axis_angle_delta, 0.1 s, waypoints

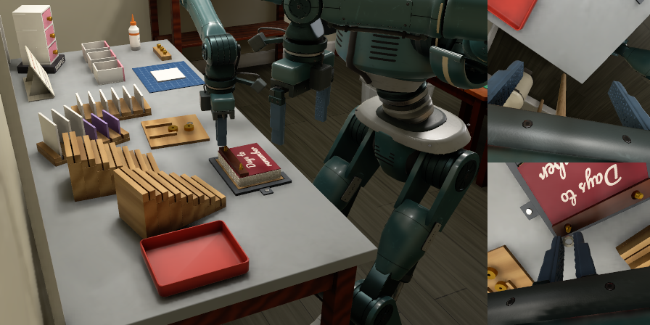R 397 -146 874, 0 -1 -100, 45 89 -1, 14. L 432 158 1041, 0 1 -100, -98 -22 -1, 110. Base. Camera 1005 796 1464, -50 -70 -51, -82 58 0

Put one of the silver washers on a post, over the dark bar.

right position: -0.7 0.5 -0.4; rotation: -0.18 0.21 -0.96 0.1; gripper: 0.7
left position: 0.0 0.0 0.0
base: 0.0 0.0 0.0
